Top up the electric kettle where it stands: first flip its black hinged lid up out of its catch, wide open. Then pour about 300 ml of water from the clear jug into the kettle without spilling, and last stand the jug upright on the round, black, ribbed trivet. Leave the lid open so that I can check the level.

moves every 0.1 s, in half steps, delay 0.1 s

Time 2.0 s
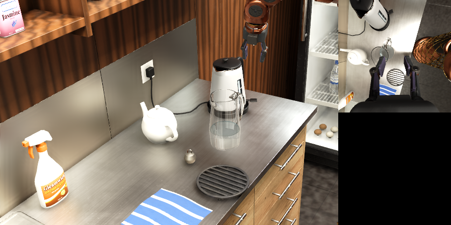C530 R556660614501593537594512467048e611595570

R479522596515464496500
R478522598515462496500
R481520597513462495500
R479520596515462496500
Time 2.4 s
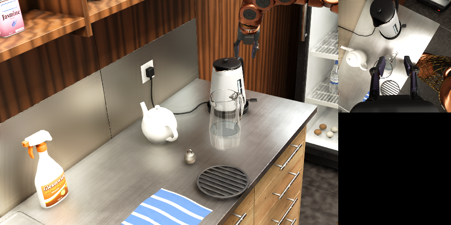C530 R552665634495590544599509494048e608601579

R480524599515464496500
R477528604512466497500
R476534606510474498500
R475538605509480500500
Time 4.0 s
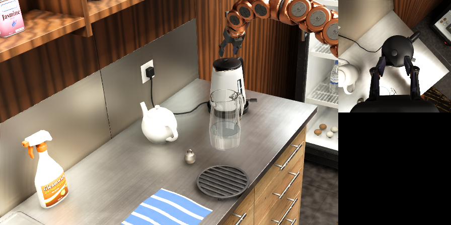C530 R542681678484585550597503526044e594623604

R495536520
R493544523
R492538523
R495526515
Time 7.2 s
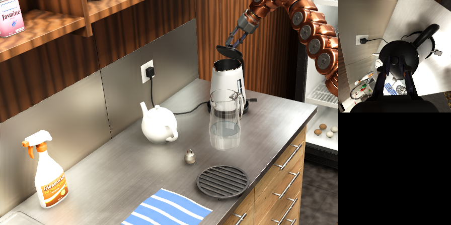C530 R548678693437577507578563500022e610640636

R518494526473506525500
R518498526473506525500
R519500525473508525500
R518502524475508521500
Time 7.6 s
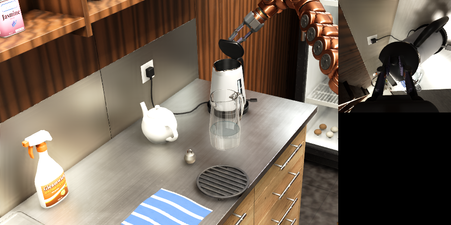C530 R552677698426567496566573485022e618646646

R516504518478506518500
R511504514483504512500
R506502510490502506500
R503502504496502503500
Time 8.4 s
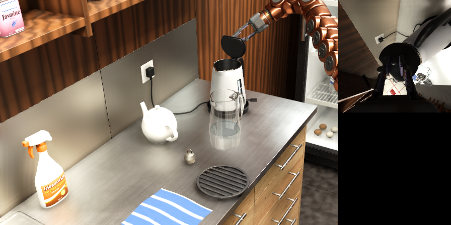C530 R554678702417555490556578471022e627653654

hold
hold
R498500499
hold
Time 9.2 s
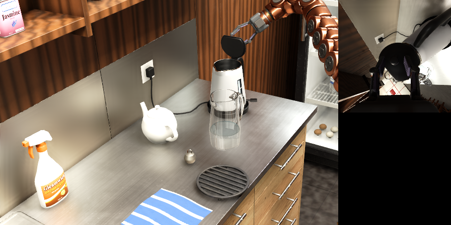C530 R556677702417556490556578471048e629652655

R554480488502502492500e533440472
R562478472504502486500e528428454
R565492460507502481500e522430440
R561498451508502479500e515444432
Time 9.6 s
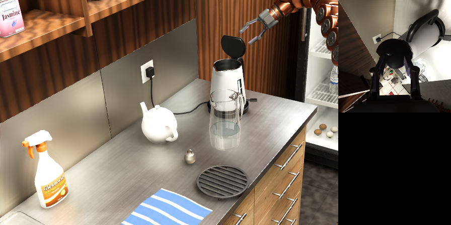C530 R566674698421561493560575472048e634642649

R550504451510500478500e511452434
R534510452512496479500e509458443
R522514449514492480500e515460445
R514516447516490481500e521460446
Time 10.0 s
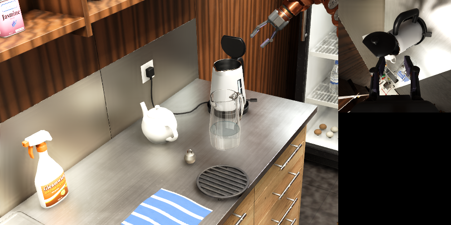C530 R575675688430571498570568478048e638631635

R502518444521486483500e525466452
R491520440523482484500e524472454
R486520436526480483500e521480455
R482522434527478484500e521486459
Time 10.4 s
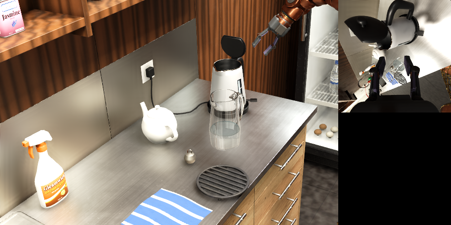C530 R575680676438579503579562496048e643624625

R481524432527478484500e519490460
R482524434527478484500
R482522434527478486500
R482522434527478486500
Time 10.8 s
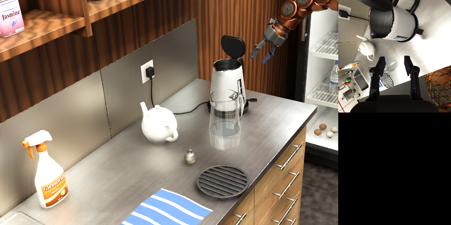C530 R570684662447584511584551521048e647621616

R482524434527478486500
R482524434527478486500
R482524434527478486500
R482524434527478486500
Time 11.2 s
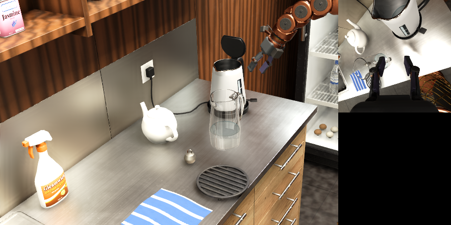C530 R566690646454586522583533546048e643614604

R482526434525478485500
R483528437525478485500
R480530440527478486500
R482536445525478485500
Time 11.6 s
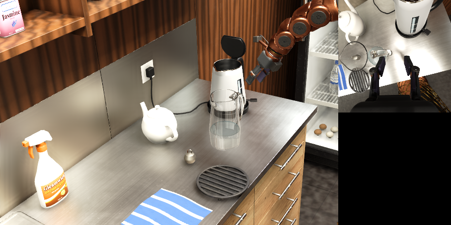C530 R562694634458585531577515561048e636610593

R478542467522482486500
R476548489519486489500
R480540504512492493500
R487526509506496496500
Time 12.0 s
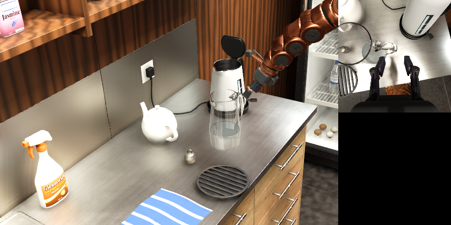C530 R557703628462583540570498572048e622610581

R496514509
hold
hold
hold
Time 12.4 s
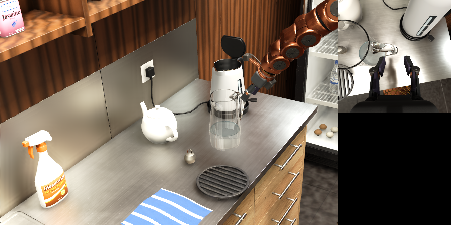C530 R556705629462583541569496572048e617612581

R500502500
R496510505
R490520511
R482536520
R477548525
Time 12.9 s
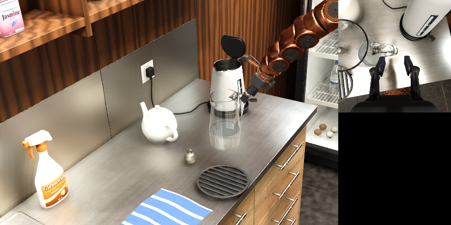C530 R555708630462583541569496572048e616613582

R476556528
R478552527
R482540520
R488528512501502503496
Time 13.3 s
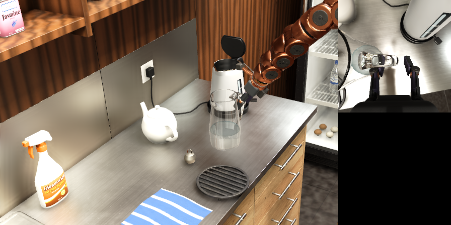C530 R550719636463583540569496572048e604621588

R493512506500508504500
R497500501497514507488
R498492499494518508500
R501492498492518507489
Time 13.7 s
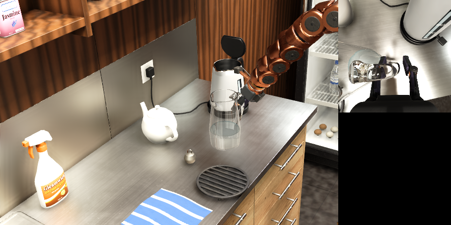C530 R548721637462583542573499568039e602623587

R499492497492516507500
R499494497495514506500
R500496500498510504500
R500496500499504502500
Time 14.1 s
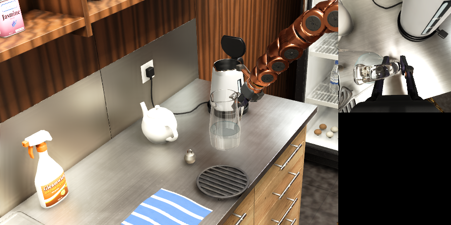C530 R548720637463583542580506559028e602622586

hold
R500498500498500499472
hold
hold
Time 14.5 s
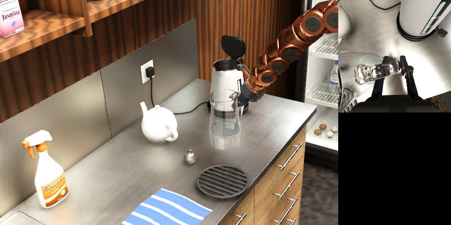C530 R548720637463583542581507558028e602622585

hold
hold
hold
hold
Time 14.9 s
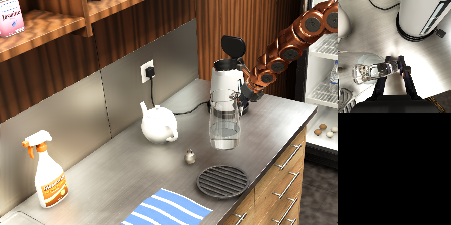C530 R548720637464583543582506558018e601622585

hold
hold
R498500499497500501500
hold
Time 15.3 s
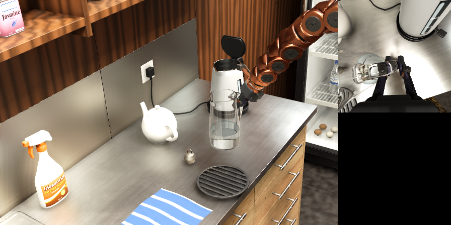C530 R548720637463583543581507558018e602622585

hold
R499492497
R499484497
R502468496497504501500
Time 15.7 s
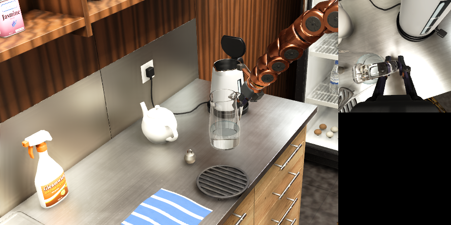C530 R548719637463583543581506558018e602621585

R505458494496508505500
R508460484495518506500
R515466478494528508500
R516476475496532509500
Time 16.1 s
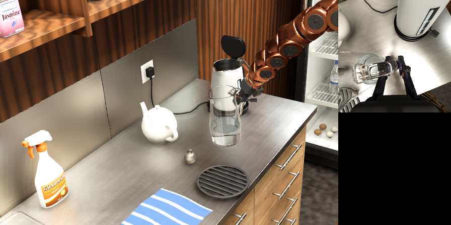C530 R550714636469583546585503552018e602618580

R518482471496534509500e485494447
R516490470495536506500
R513490468495536506500
R508490469496534509500
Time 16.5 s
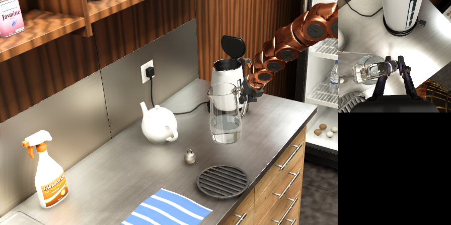C530 R553712630482582554596503529018e596618566

R510492469496534509500
R506494469495534511500
R506494469498536510500
R504496469498536510500
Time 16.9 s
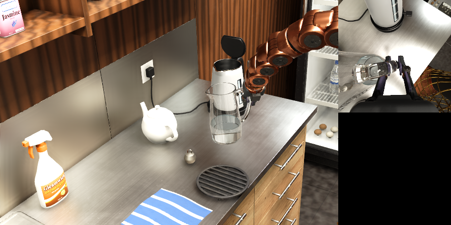C530 R556711624496582556600503503018e590620556

R502496468498534510500
R497494468499534511500
R495494469501534512500
R494496471501532512500
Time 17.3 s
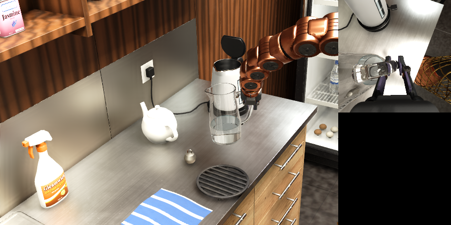C530 R556712618511582555597502477018e584623551

R495496473500530509500
R493498477502526510500
R495498482502520510500
R496494489501514512500
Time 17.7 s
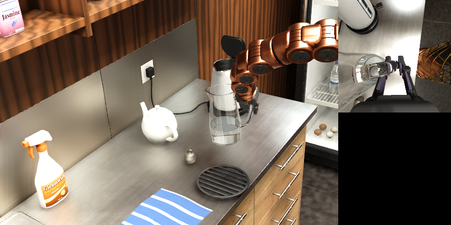C530 R555713612524582552590502456018e579626549

R496492494502508510500
hold
hold
R501492498
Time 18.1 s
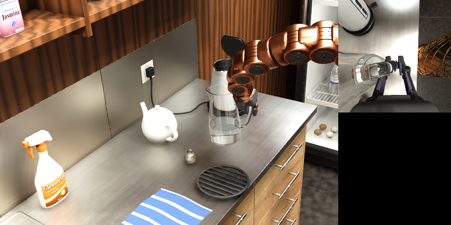C530 R555713611526583550586503449018e577627549

R499492497504500511500
R499492497505500513500
hold
hold
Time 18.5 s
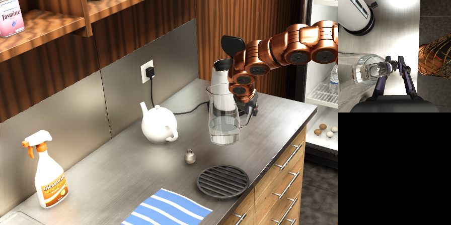C530 R555713611525583550586505449018e578626548

R498498495505502509500
R501506494506504510500
R502514490509506509500
R502516490509506509500
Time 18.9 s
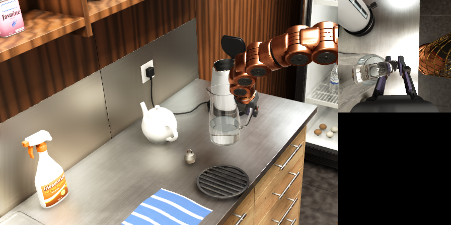C530 R555715610525582551585507448018e577629546

R501514489506504510500
R501510494
R500508496
R499504497
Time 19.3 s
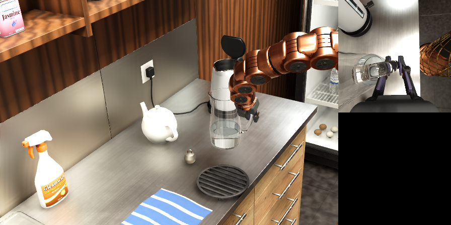C530 R556719609526581553583509446018e576631545

R499498497
hold
hold
R500500500500500500530
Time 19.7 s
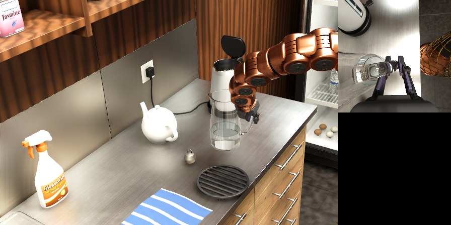C530 R556720609525581553583509446018e576632545

hold
hold
hold
hold
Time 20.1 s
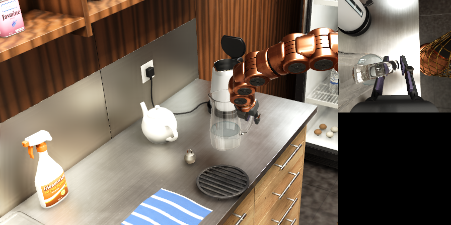C530 R556720609526581553583509446036e576632545

hold
hold
hold
R500502500501498498500
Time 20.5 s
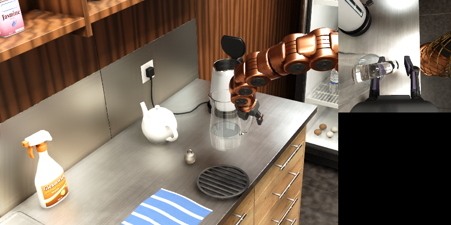C530 R556720609525581553583509446048e576632545

R500502500499494497500
R500504500496486494500e503504495
R501504503494478488500
R498498499495474487500
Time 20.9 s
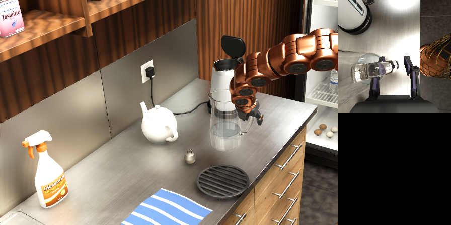C530 R556720608525581553586507450048e576632544

R493484488493472486500
R488462470494478488500
R481434456498488495500
R484424455493498501500
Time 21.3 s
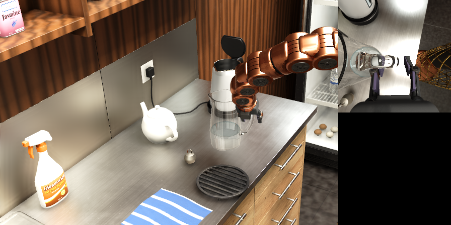C530 R554717606523581554594496466048e577630542

R496432471481502507500
R505450494473504511500
R515464509467506513500
R517472515465506512500
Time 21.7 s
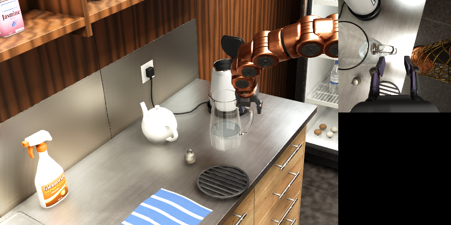C530 R553703599518587545595497468048e585617544

R518474517465506512500
R516476517465506514500
R517478519465506514500
R516484518465504514500
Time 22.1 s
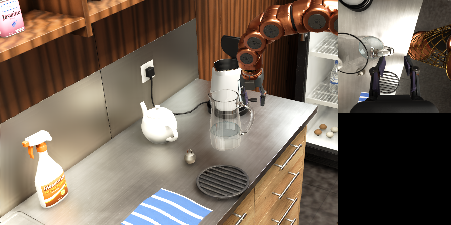C530 R556698603510597521593498464048e595608563

R511492519465504512500
R506500520465504512500
R503506521466506515500
R503512521466506515500
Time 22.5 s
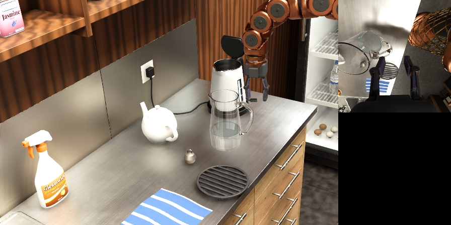C530 R559696607501600496593497462048e604606583

R502518523465504514500
R498522523465504514500
R497522525466504515500
R498522523467504513500
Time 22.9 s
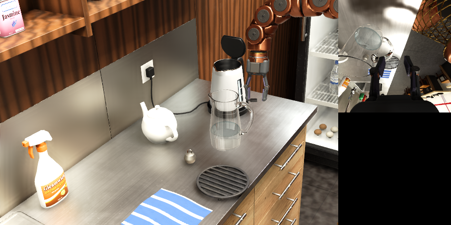C530 R559699612490595471591497460048e611613602

R499520522467504513500
R497520516475504510500
R497522505484504506500
R497516496492502503500
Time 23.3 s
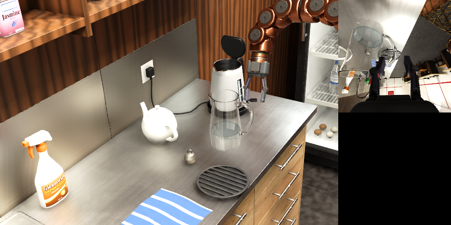C530 R559703616481585451590496458048e614624616

hold
hold
hold
R499512493
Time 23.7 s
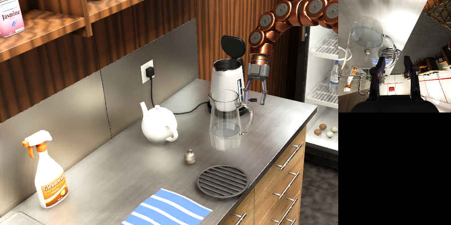C530 R558705616479583448590496457048e615627618

R496524485500502500500
R494538475
R490548471
R486552469502502501500e485516495
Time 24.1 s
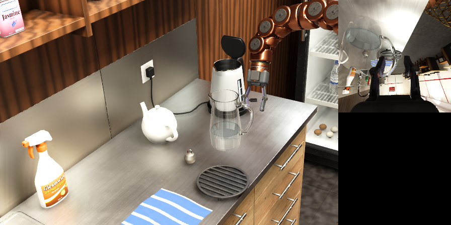C530 R557712612479583448590496456048e614629618

R489550468e485516495
R491540476e490516498
R492528483499500502496e494514499
R495512491502494505500
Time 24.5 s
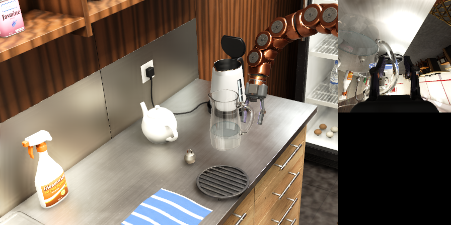C530 R555721606478583449590496456048e611632617

R499498497503486508490
R498492499504482511500
R497492501504482511487
R497494501505482509500
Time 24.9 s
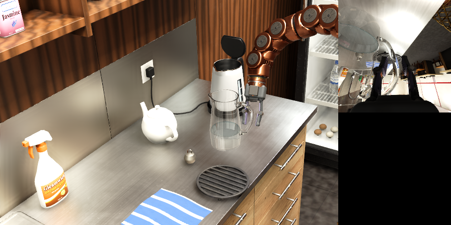C530 R554721606478583448594502465035e610633617

R497494501504484506500
hold
R500498500501498503500
hold
